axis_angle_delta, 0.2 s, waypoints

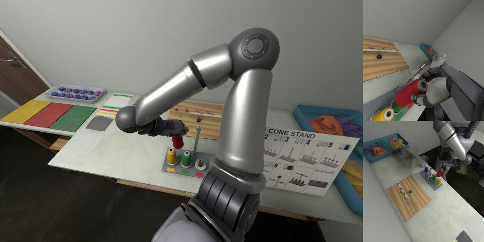R 313 -239 271, 6 -22 -97, -56 -82 15, 33, tips 12 15 104, 20 60 105, 5 60 105, -9 36 47. Base. Head -45 49. Camera 105 -57 657, 46 -47 -75, -71 -70 0

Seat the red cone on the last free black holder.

position: -0.5 0.7 -0.9; rotation: 0.24 0.58 -0.78 1.4; gripper: 1.8; thumb: 0.1 1.1 -0.2; index: -0.1 -0.5 -0.1; middle: 0.0 -0.6 -0.2; ring: 0.0 0.0 0.1
base: 0.0 0.0 0.0
